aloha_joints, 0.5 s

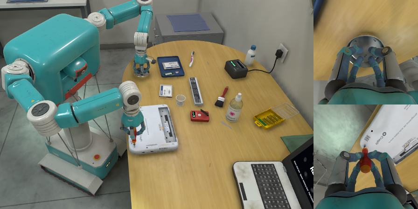R joints 91 47 -64 77 91 -97 24, 568 -202 875, 2 2 -100, 91 42 3, 17, tips 0 -15 121, 14 0 122, 0 14 122, -16 0 122. L joints 77 84 -75 138 -92 77 17, 332 292 775, 0 0 -100, 58 -82 0, 22, tips 0 17 123, 18 0 123, 0 -18 123, -18 0 123. Torso joints 286. Base. Camera 921 -764 1674, -30 65 -69, 90 44 3
[1.342, 1.466, -1.317, 2.411, -1.603, 1.348, 0.291, 0.17, 0.000, 0.017, 0.123, 0.018, 0.000, 0.123, 0.000, -0.018, 0.123, -0.018, 0.000, 0.123, 1.583, 0.826, -1.112, 1.338, 1.591, -1.701, 0.416, 0.13, 0.000, -0.015, 0.121, 0.014, 0.000, 0.122, 0.000, 0.014, 0.122, -0.016, 0.000, 0.122, 0.286, 0.000, 0.000, 0.000]

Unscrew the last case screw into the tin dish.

[1.341, 1.465, -1.318, 2.410, -1.604, 1.348, 0.291, 0.17, 0.000, 0.017, 0.123, 0.018, 0.000, 0.123, 0.000, -0.018, 0.123, -0.018, 0.000, 0.123, 1.568, 0.822, -1.101, 1.318, 1.606, -1.711, -0.776, 0.01, 0.000, 0.015, 0.098, -0.025, 0.007, 0.086, 0.005, -0.026, 0.084, 0.023, 0.007, 0.087, 0.286, 0.000, 0.000, 0.000]
